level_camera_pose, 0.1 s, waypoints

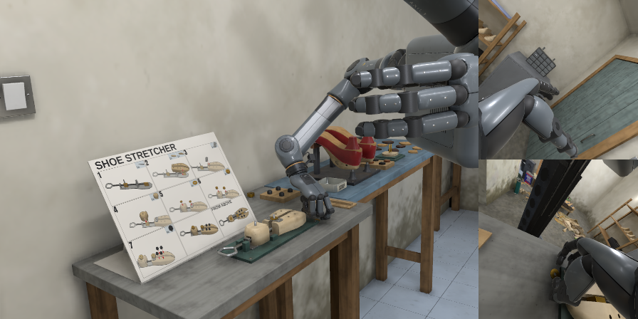R 192 458 1216, -1 100 0, 51 1 -86, 13, tips 17 26 108, 26 67 109, 6 44 75, -13 40 66. L 144 36 474, -89 5 45, 45 -1 89, 96, tips 17 13 122, 29 -106 123, 6 -107 125, -18 -107 121. Base. Camera 465, -1 22 98, 100 6 0
R548615554499600500551501414013t500500500i500500500m500500500r500500500 L536509369411505545545499589096t500500500i500500500m500500500r500500500 B500500500

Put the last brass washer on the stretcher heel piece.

R548616554499600500551500414013
